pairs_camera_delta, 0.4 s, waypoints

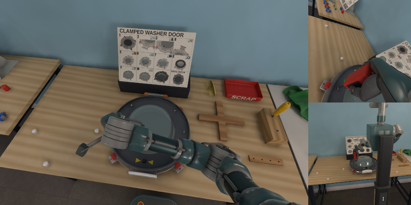R -160 122 607, 2 56 83, -54 -69 48, 35, tips 23 21 124, 21 72 125, 3 70 125, -12 65 121, -27 88 110. Base. Camera 1605, 0 -57 -82

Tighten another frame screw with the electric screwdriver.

position x=+1 y=+4 z=+4 rotation rx=+0.1 ry=+0.3 rz=+0.6 grip=-14 thumb thumb_x=-1 thumb_y=+29 thumb_z=-9 index index_x=-1 index_y=-19 index_z=-5 middle middle_x=+1 middle_y=-9 middle_z=-3 ring ring_x=+0 ring_y=+0 ring_z=+0 little little_x=+0 little_y=+1 little_z=+0 | base forward=+0 left=+0 turn_left=+0.0
